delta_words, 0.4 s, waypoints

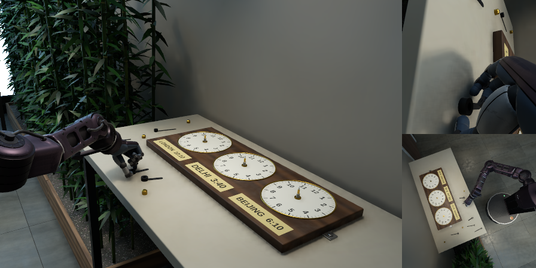R -170 473 919, 48 88 -5, 10 0 99, 17, tips 14 18 91, 14 60 92, 5 36 63, -8 34 55, -18 33 50. Base. Camera 474, 1 36 93, 100 -3 0

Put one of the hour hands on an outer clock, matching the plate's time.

R right 1 down 1 close 9t501505500i501492500m500500500r500500500l500500500
